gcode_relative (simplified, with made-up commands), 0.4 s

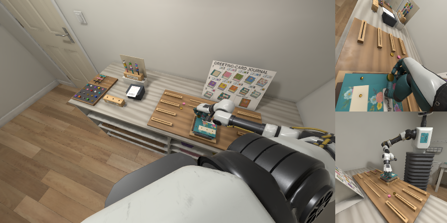R 335 -405 81, 0 -1 -100, 97 26 0, 14, tips 17 27 106, 18 67 108, 7 44 72, -10 41 61, -22 40 55. Base. Head -25 55. Camera 55 -37 733, 52 -24 -82, -42 -91 0

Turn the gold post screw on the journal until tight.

G91 G1 X0.3 Y-0.1 Z-0.7 A-0.3 B0.1 C22.3 S13.8
M100 (ring) 0.0 0.0 1.5
M100 (little) -0.1 0.1 1.4
